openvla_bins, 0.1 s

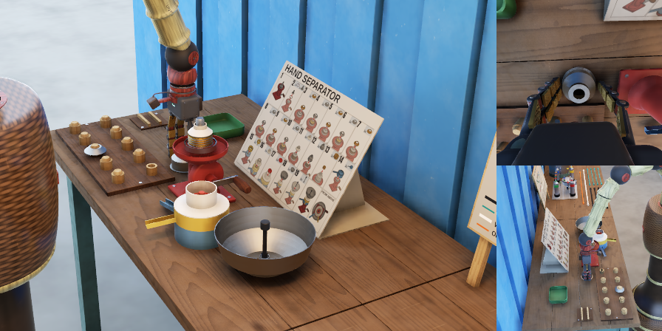R -166 -22 2145, -1 90 44, 48 39 -78, 82. Camera 956, 1 -89 -45

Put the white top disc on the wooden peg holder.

128 126 127 128 128 128 158
